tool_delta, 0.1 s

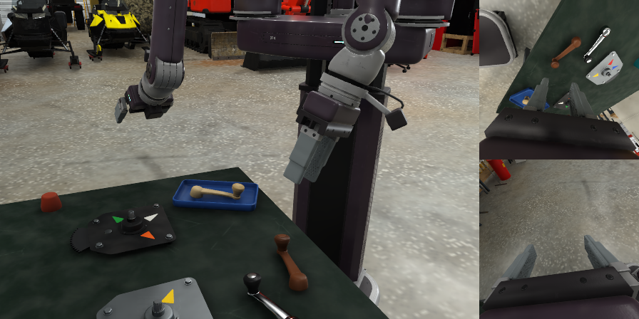R -249 276 952, -45 59 67, 84 2 54, 94. L 99 255 557, -36 93 -8, -59 -29 -75, 42. Camera 400, 0 39 92, 100 -1 0

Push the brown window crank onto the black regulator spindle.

R534492530487502510500 L508499509505517515500
